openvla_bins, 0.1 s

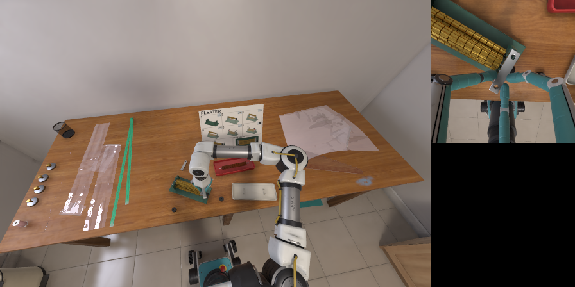R -64 259 869, 0 60 80, 95 26 -19, 14, tips 0 -17 199, 8 8 198, -8 8 198. Camera 1762, 0 -58 -82

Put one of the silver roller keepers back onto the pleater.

128 130 131 128 128 128 0 128 128 128 128 128 128 128 128 128
